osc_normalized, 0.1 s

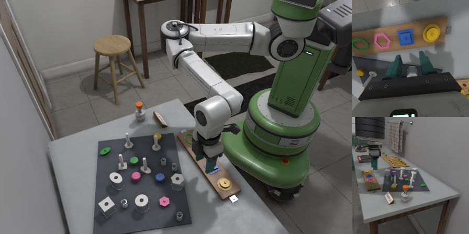R 746 -7 77, 0 0 -100, 34 94 0, 46. Base. Camera 1213 256 802, -55 -46 -70, -64 77 1

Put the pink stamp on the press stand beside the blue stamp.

[0.134, -0.029, 0.012, -0.005, -0.003, 0.023, 0.02, 0.000, 0.000, 0.000]
